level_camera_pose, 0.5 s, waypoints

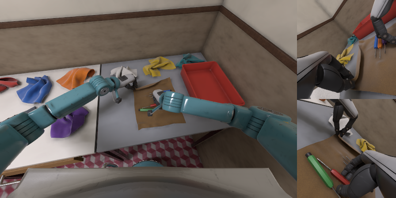R 47 538 311, 0 100 2, -24 -2 97, 23, tips 15 28 124, 21 66 126, 4 66 125. L -83 524 422, 23 94 26, -63 35 -70, 0, tips 16 -40 125, 23 -53 126, 4 -49 126. Base. Head 0 57. Camera 554, 0 84 54, 100 0 0
R512634328500600502476498597023t500500500i500500500m500500500 L479631356523594526437535430000t500500500i500500500m500500500 B500500500 E500500

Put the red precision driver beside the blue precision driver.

R512634328500600502476498597010t500507499i500494499m500495500 L479631355t500485495i497513495m501505498
